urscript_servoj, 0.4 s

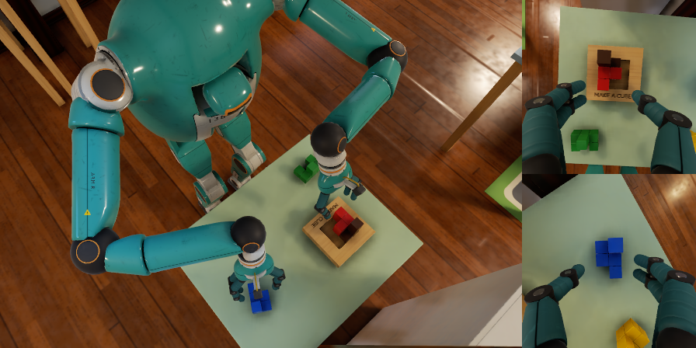R joints 68 55 -57 106 -127 91 0, 523 -228 835, 29 -17 -94, -48 -88 1, 70, tips 0 -44 146, 12 43 147, -12 43 147. L joints 79 38 -58 107 -125 97 -12, 503 56 896, 34 1 -94, 2 -100 0, 66, tips 0 42 146, 12 -41 147, -12 -41 147. Torso joints 456. Base. Camera 636 -286 1798, -33 25 -91, 65 76 -2
servoj([1.1865, 0.9639, -0.9971, 1.8426, -2.2160, 1.5826, -0.0080]) # right
rq_move(113) # right
set_thumb([0.000, -0.044, 0.146]) # right
set_index([0.012, 0.043, 0.147]) # right
set_middle([-0.012, 0.043, 0.147]) # right
servoj([1.3833, 0.6672, -1.0089, 1.8609, -2.1755, 1.6928, -0.2072]) # left
rq_move(122) # left
set_thumb([0.000, 0.042, 0.146]) # left
set_index([0.012, -0.041, 0.147]) # left
set_middle([-0.012, -0.041, 0.147]) # left
set_torso([0.456])
set_base([0.000, 0.000, 0.0000])

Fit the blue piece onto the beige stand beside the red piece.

servoj([1.1667, 0.9492, -1.0131, 1.7963, -2.2433, 1.5392, -0.0277]) # right
rq_move(131) # right
set_thumb([0.000, -0.039, 0.146]) # right
set_index([0.012, 0.038, 0.147]) # right
set_middle([-0.012, 0.038, 0.147]) # right
servoj([1.3861, 0.6651, -1.0090, 1.8549, -2.1735, 1.6933, -0.2105]) # left
rq_move(121) # left
